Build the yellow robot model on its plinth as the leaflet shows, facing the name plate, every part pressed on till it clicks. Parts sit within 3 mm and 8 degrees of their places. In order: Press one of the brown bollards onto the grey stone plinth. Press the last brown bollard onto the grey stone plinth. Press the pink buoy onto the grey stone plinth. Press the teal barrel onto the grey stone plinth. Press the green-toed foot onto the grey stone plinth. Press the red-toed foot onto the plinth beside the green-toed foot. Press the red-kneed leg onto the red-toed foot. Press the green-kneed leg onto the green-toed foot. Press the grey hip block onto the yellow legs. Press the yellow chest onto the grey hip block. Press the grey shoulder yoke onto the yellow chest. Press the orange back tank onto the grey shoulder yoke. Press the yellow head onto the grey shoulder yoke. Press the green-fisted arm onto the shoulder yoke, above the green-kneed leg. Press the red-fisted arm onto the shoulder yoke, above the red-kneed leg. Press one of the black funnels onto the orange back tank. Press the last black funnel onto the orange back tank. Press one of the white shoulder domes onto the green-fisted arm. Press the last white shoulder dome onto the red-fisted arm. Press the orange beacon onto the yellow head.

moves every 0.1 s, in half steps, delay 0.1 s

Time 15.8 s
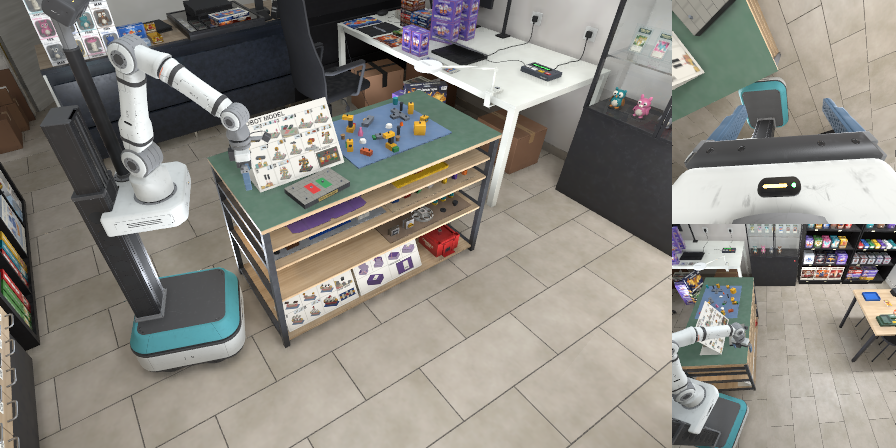C541 R420716564501600500519500402110e341617592

hold
B500500498
B498500492
B497500483
B495500470
R498500498 B493500459
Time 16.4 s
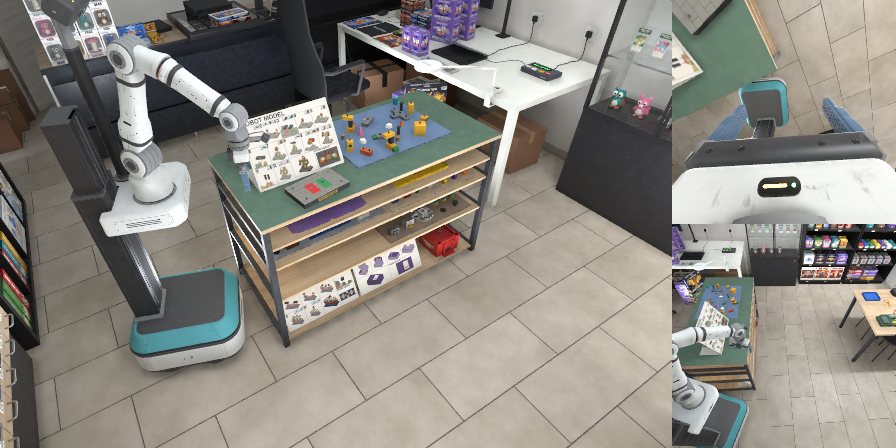C541 R418716562501600500518500402110e341617592

B491500447
B490500437
R500500498 B489499426
B488499416
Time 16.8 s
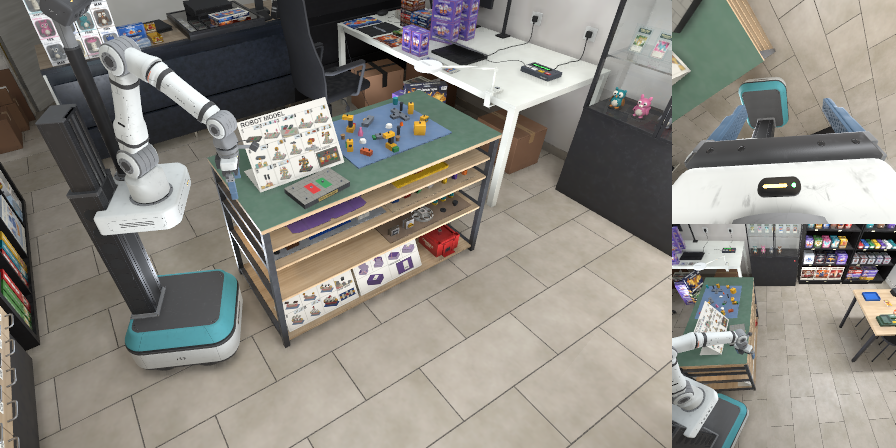C541 R411716550501600500508500400110e337617588

B486499406
B485498395
R498500498 B485498387
R498500498500502500500 B485498376
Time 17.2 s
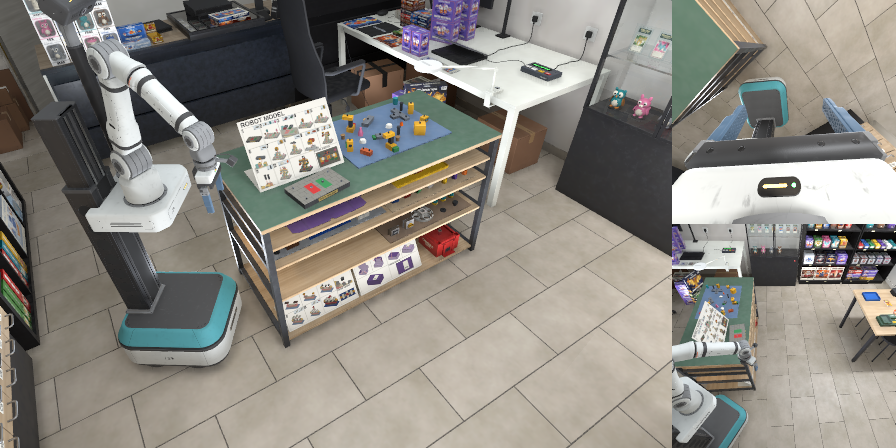C541 R396716533500600500491500400110e329617583

B484498372
R500500500 B483498367
R498498500 B483497364
B483496360
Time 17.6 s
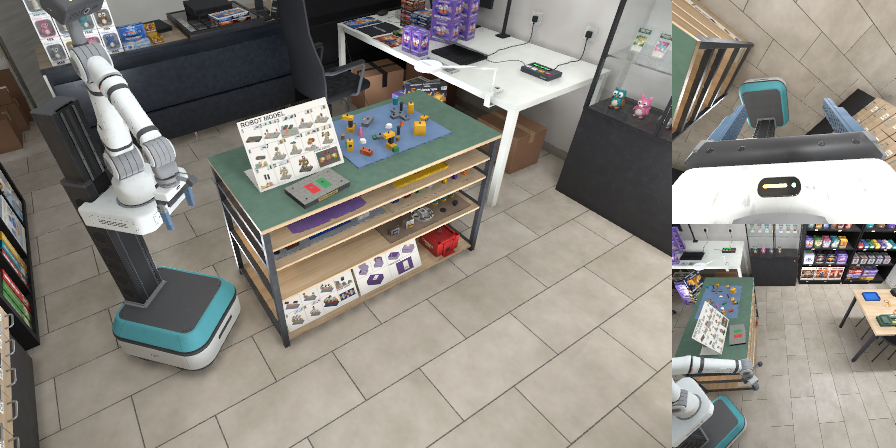C541 R372716514500600500468500405110e319617577

B482497358
B482497359
B486494364
B485495370
